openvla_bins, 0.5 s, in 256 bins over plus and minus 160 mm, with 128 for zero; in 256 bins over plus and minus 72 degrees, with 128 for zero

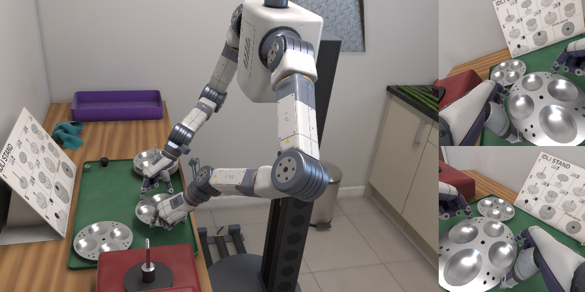R -211 171 1357, 5 98 21, -93 12 -35, 61, tips 11 -5 125, 13 97 126, 7 45 62, -10 42 57, -22 41 51. L -160 237 1238, -17 70 69, 93 -12 35, 58, tips 10 3 124, 13 -96 126, 6 -45 63, -10 -42 56, -22 -41 51. Base. Camera 862, 6 -88 -48

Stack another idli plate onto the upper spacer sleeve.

115 66 174 128 127 128 121 128 128 128 128 128 128 128 128 128 128 128 128 128 128 128 116 66 174 128 126 127 116 128 128 128 128 128 128 128 128 128 128 128 128 128 128 128 128 128 128
